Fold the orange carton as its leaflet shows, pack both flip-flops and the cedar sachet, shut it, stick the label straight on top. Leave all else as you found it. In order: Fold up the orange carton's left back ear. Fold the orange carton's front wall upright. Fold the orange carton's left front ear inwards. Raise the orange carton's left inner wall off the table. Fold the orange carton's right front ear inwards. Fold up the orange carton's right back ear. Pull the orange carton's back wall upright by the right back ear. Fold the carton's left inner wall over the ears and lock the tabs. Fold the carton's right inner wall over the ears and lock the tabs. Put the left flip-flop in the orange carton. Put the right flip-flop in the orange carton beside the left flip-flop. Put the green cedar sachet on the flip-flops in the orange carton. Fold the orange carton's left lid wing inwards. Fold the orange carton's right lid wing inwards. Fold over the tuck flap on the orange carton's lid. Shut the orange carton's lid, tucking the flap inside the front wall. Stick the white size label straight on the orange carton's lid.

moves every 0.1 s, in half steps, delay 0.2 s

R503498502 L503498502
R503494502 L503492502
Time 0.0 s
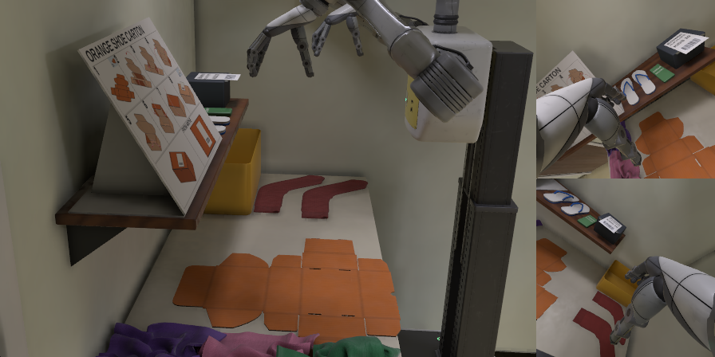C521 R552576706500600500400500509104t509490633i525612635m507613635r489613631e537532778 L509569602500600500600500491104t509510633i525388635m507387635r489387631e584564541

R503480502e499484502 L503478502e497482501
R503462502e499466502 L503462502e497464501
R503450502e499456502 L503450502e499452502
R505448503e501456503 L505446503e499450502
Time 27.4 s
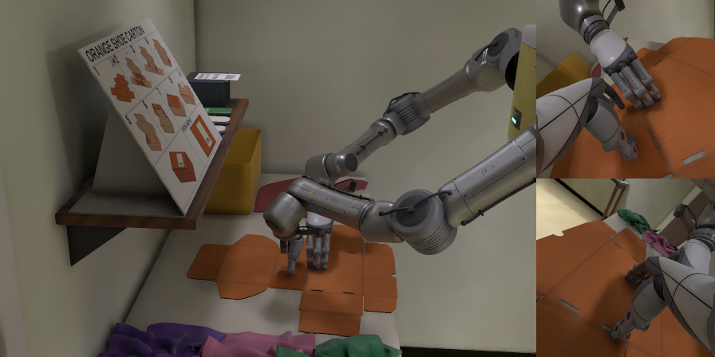C521 R539697628499600498485498401098t509494633i525609635m507608635r489609631e605620704 L519695612501599511485511402038t513487626i516413627m507453580r490456571e575627527

Rt500501501 Lt500499500
hold
L499488497t500501502i500498502
R507528500 L497464493t500501503
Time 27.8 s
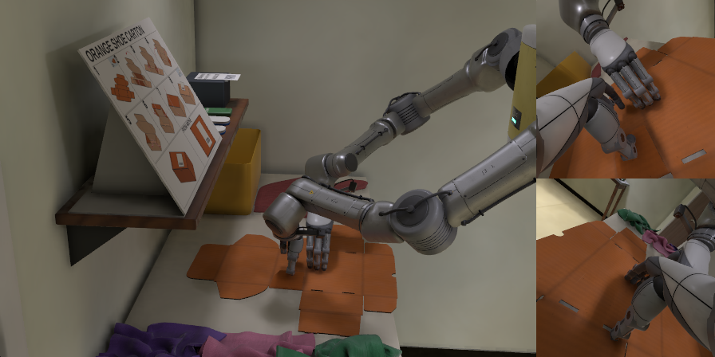C521 R539697628499600498485498401099t509494634i525609635m506609635r489609631e605620704 L519695612501599511485511402037t513486625i516413627m507453580r490456571e575627527

R508528503m499507501 L495442482
R505526503 L494426462500502500500
R505526503503502495500m500503502 L499426448500498500500e491484431
Rt500501500m500501502 L511442445501488498500
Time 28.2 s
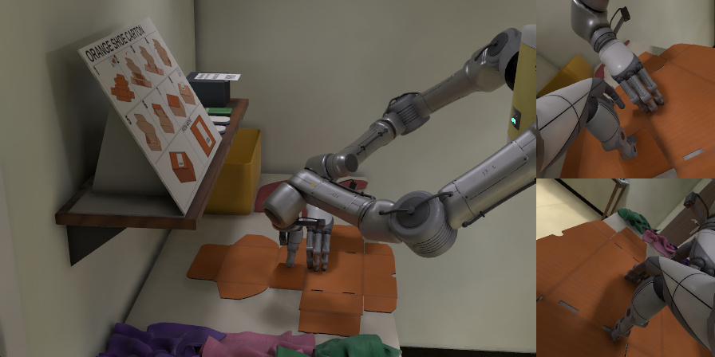C521 R539697628499600499485498401101t509494634i525609635m505615635r489609631e605620704 L519687610501599511485511402039t513487628i516411629m507453580r490456571e575626523

Rt500501499 L526462447504476498500
R506526502504500498500m499499501 L540480452506468499500
Rt500501499m499498501 L547490455506464499500
Rm499497501 L549494456506462499500
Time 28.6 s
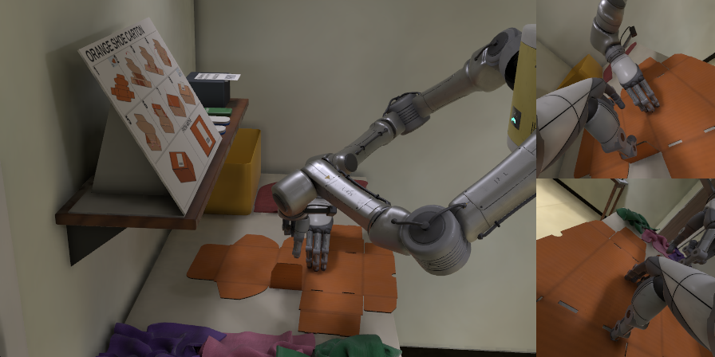C521 R538697628499600498484498401102t509494634i525609635m506615635r489609631e606620704 L522675599500599512496512401039t513487628i516411629m507453580r490456571e576627507

R506526502m500496502 L551494457507460500500
Rt500502501m500494502 L552496463506460502500
Rm500493502 L536500476503472499500
Rm500492502 L516502491
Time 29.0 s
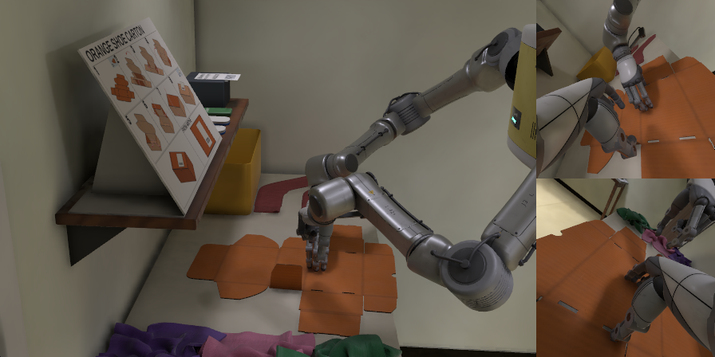C521 R538698628499600498484498401103t509493633i525609635m506614635r489609631e606620704 L532674590495599516523517404039t513487628i516411629m507453580r490456571e591637493

Rm500492502
Rm500491503 L499502502500500500500
Rt501505502m500491503
Rm500490503
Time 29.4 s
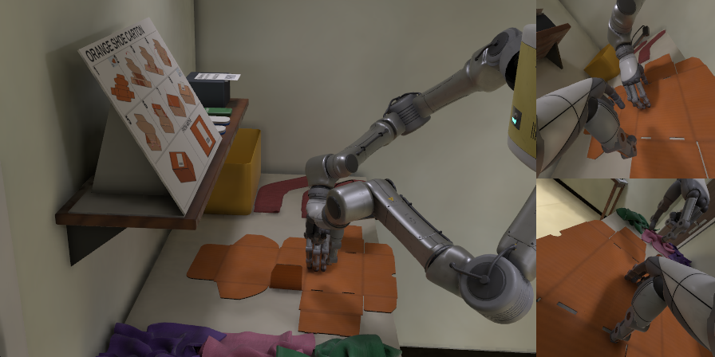C521 R538698627499600498484498401103t509491633i525609635m506613634r489609631e606621704 L535674588494599516532517407039t513487628i516411629m507453580r490456571e599641490

R500500500500500500500m500489503
Rt501505501
Rm500490502
Ri500500501m499497500
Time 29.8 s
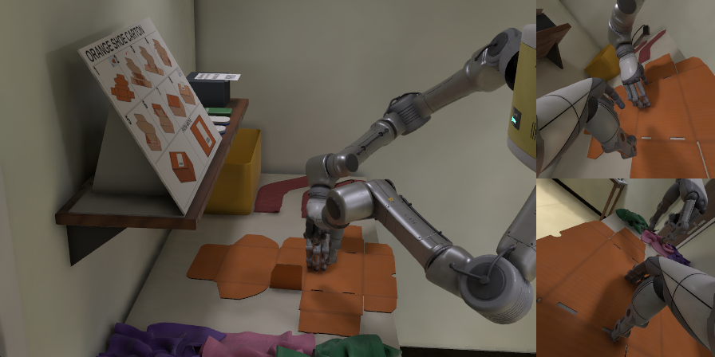C521 R538697627498600497484497401097t509494634i525609635m506606637r489609631e606620705 L535674588494598516532517407039t513487628i516411629m507453580r490456571e599642490

Rm499498499
R504506501 L506500499500498500500
R507518504505500496500t500501500i500499500m500500499 L516504501500490500500
R510530507508500496500 L530506506502482501500
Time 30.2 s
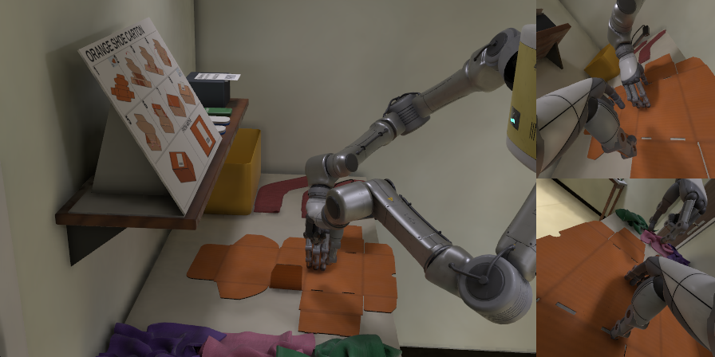C521 R538697627498600497484497401095t510495634i525609636m506605636r489609631e606620705 L535674588494598516532517407039t513487628i516411629m507453580r490456571e599642490

R512532508m500501501 L538508509502478501500
R512532508t500499500m500501502 L537510510502476501500
Rm501501502 L542514516502472501500
L553518521499466502500
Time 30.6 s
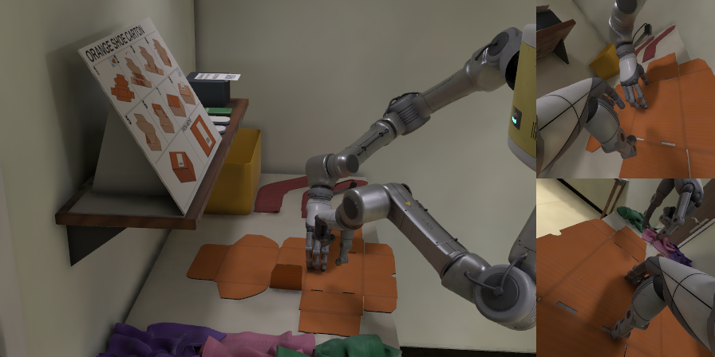C521 R538698628498600500484499401096t510495634i525609635m505607634r489609631e605620704 L541675589492598516543518412039t513487628i516411629m507453580r490456571e607647492

Rt500499500m501501503 L560520526499462502500
Rt500498499m501502503 L563520525501460503500
Rm502502503 L561520524501460503500e598532554
Rt500497499m502503503 L562520523501460503500e579520537
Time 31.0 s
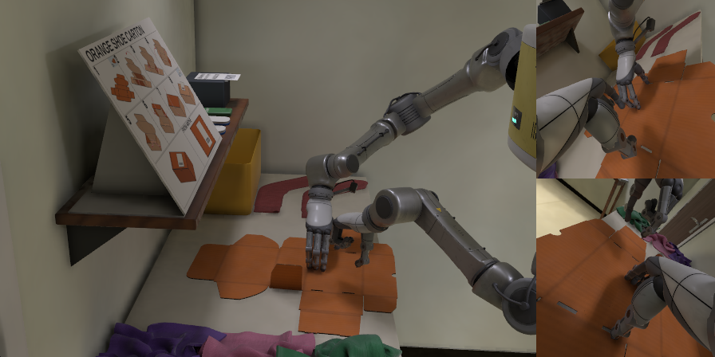C521 R538697628498600499484499401096t510496634i525609635m506607634r489609631e606621704 L551678593487598515563519425039t513487628i516411629m507453580r490456571e625657501

L562520523502462501500e564512526
Rt499496499 L563520521502462501500e558508525
Rm502503503 L563520521501462503500e552506523
Rt499495499 L561524520501462503500e558504532
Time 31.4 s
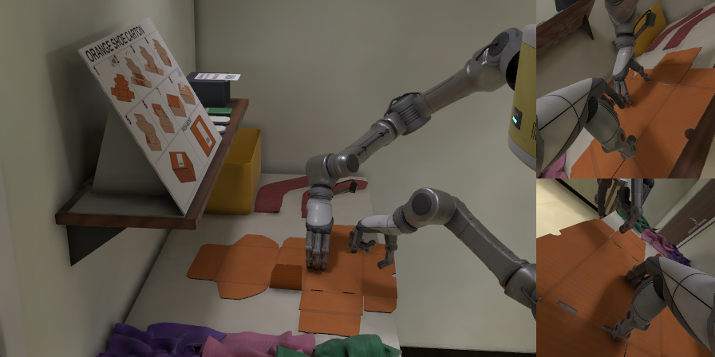C521 R538697628498600499484498401096t510496634i525609635m506607635r489609631e606621704 L564682597482598512582521446039t513487628i516411629m507453580r490456571e643662510

Rm502504503 L551542528502472501500e556502538
L540560534500484500500e546500536
R514534505506496494500t499494499m502505502 L523558527
R515536503 L506542516
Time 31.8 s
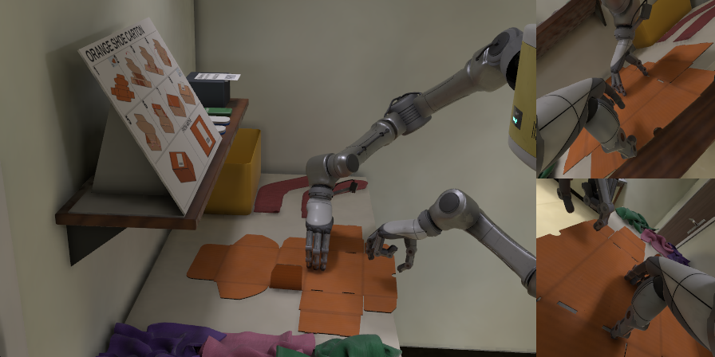C521 R538697628498600498483498401096t510496634i525609635m506607636r489609631e606621704 L576689602479597508592523467039t513487628i516411629m507453580r490456571e655663516

R512536503t499493498 L494522506
R509534504t499492498m503506501 L489508502
R508534506507500493500t499492498 L486500500
Rt499491498m503507501 L484498502
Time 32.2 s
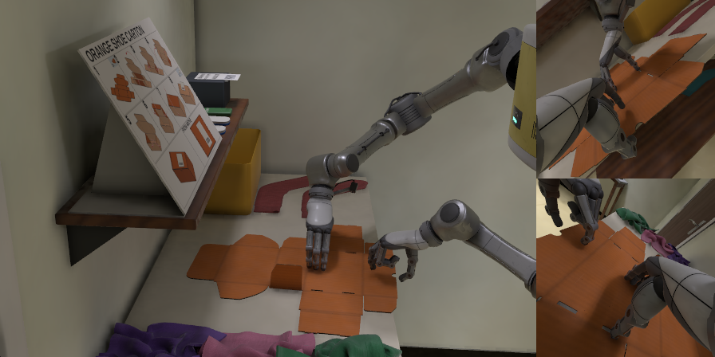C521 R538697628498600498484498401096t510496634i525609635m506607636r489609631e606620704 L577697605479597507592522468039t513487628i516411629m507453580r490456571e657663520

L484498502
Rt499490497m502508501 L484500502
L484500502
Rt499489496 L486502500
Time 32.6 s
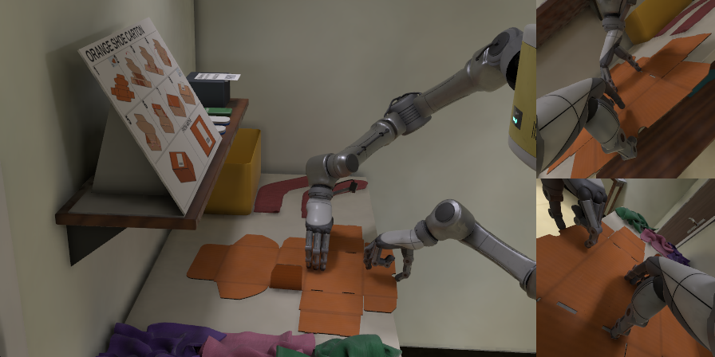C521 R538697628498600498483498401095t510496635i525609635m507607635r489609631e606621704 L574697606479597507592522468042t512490628i516411629m507453580r490456571e655663521

Rt498488496m502508501 L487500498t501494499
R512534503506496494500m502509501 L489496498t501492499
R514534505t498488497 L489492498t502490499
R515536503506494494500 L489488498t502489498
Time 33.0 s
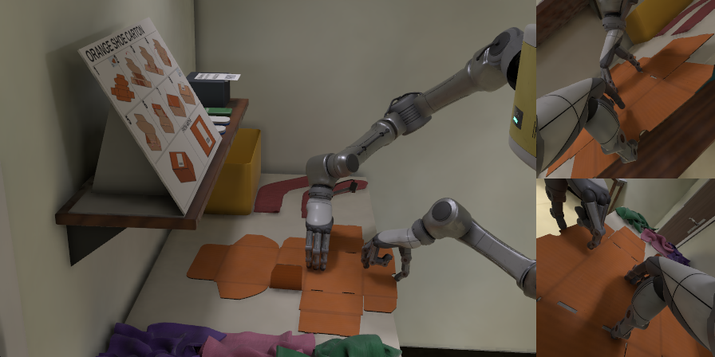C521 R538697628498600498483498401096t510496634i525609635m507607635r489609631e606621704 L573696606480598507592522468045t512493629i516411629m507453580r490456571e654663522

R517536504t498488497 L488486499t502489497
R516536501 L487484501t502488496
Rt500499499 L487480501
Rt500501500m505504502 L486480500t503486495
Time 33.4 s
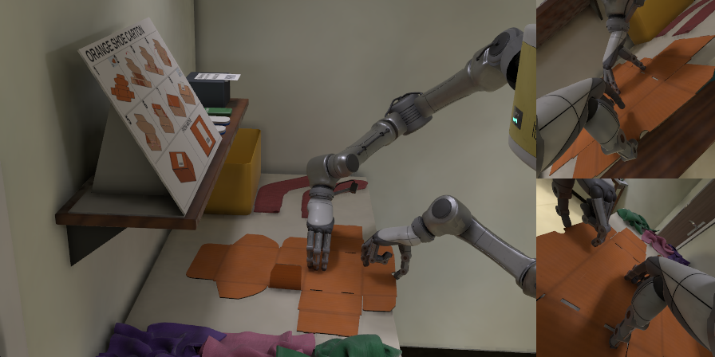C521 R539698629497600497485496401104t508485631i525609635m504612634r489609631e606621705 L573694606480598507592521468044t512492630i516411629m507453580r490456571e654663522

Rt500503501m506503502 L484482502
Rt501505502 L482482502t503485494e483500500
Rt501507502m507502502 L482480502e481500499
Rt501508502 L479480503t503484493
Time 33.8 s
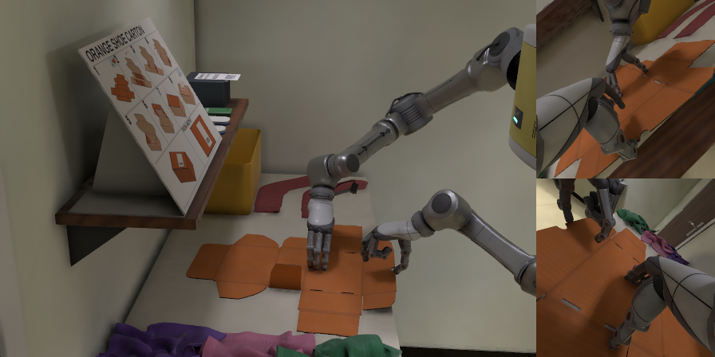C521 R539698629497600497484496401104t508485631i525609635m504612635r489609631e607621705 L573691606480598507592521468044t512492630i516411629m507453580r490456571e653663523

Rt501510502m507501502 L476482503t503484493
Rt502511503m508500503 L476484503
Rt502512503m508499503 L473486504
Rt502512503i500499500m506497503 L469484506t503486494
